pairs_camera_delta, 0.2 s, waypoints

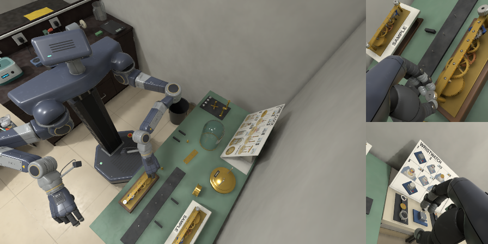R -423 377 736, 9 81 58, 61 42 -67, 34, tips 14 22 124, 24 71 125, 6 71 125, -10 40 66, -21 39 59. L -184 277 1015, -7 52 85, -41 -79 45, 13, tips 15 -33 124, 23 -61 125, 6 -61 125, -9 -40 58, -21 -41 52. Base. Camera 1108, 7 -53 -85

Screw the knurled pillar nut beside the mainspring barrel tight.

R: position x=-1 y=+0 z=+0 grip=+1 thumb thumb_x=+0 thumb_y=+0 thumb_z=+0 index index_x=+0 index_y=+0 index_z=+0 middle middle_x=+0 middle_y=+0 middle_z=+0 ring ring_x=+0 ring_y=+0 ring_z=+0 little little_x=+0 little_y=+0 little_z=+0 | L: position x=-1 y=+1 z=-1 rotation rx=-1.6 ry=+10.8 rz=+17.4 grip=-13 thumb thumb_x=+1 thumb_y=-11 thumb_z=-3 index index_x=-1 index_y=+8 index_z=-3 middle middle_x=+0 middle_y=+5 middle_z=-2 ring ring_x=-1 ring_y=-1 ring_z=-1 little little_x=+0 little_y=+0 little_z=+0 | base forward=+0 left=+0 turn_left=+0.0
